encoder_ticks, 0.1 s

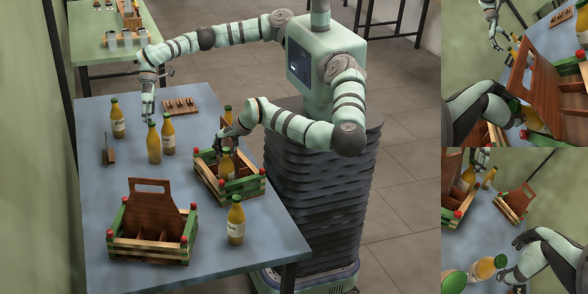R joints 77 37 -57 63 115 -73 -12, 613 -71 196, 0 0 -100, 39 92 0, 54, tips 12 6 105, 18 72 105, 3 72 105. L joints 47 77 -47 130 79 -65 50, 420 199 172, 1 0 -100, -80 59 -1, 17, tips 12 -24 104, 17 -54 105, 3 -53 105. Torso joints 278. Base. Camera 802 1418 1019, -24 -81 -54, -96 29 -1
2928,2464,1398,2765,3355,1219,1912,54,12,6,105,18,72,105,3,72,105,2578,2920,1513,3533,2944,1311,2613,17,12,-24,104,17,-54,105,3,-53,105,278,0,0,2048

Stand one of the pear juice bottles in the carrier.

2928,2464,1398,2765,3355,1219,1912,54,12,7,105,18,72,105,3,73,105,2580,2921,1513,3534,2946,1310,2613,2,14,-40,99,17,-42,101,4,-49,103,278,0,0,2048
